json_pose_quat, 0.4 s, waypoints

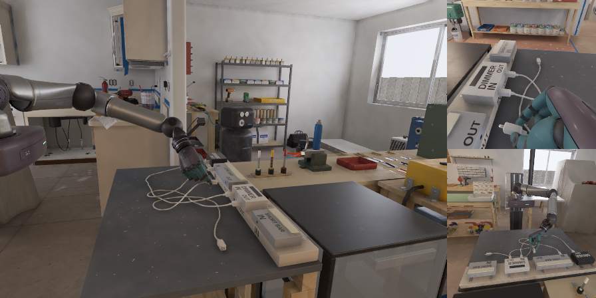R 649 47 61, 57 -11 -82, -18 -98 0, 1, tips 15 36 124, 16 59 125, 7 45 63, -10 42 56, -22 42 51. Base. Camera 449 -810 394, 27 93 -25, 96 -27 3
{"arm": {"position": [0.649, 0.047, 0.061], "rotation": [0.029, 0.949, -0.088, 0.301], "gripper": 0.001, "thumb": [0.015, 0.036, 0.124], "index": [0.016, 0.059, 0.125], "middle": [0.007, 0.045, 0.063], "ring": [-0.010, 0.042, 0.056], "little": [-0.022, 0.042, 0.051]}, "base": [0.000, 0.000, 0.000]}

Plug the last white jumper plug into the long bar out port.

{"arm": {"position": [0.664, 0.058, 0.051], "rotation": [0.016, 0.952, -0.046, 0.303], "gripper": 0.000, "thumb": [0.018, 0.054, 0.118], "index": [0.019, 0.042, 0.119], "ring": [-0.011, 0.042, 0.056], "little": [-0.021, 0.042, 0.051]}}
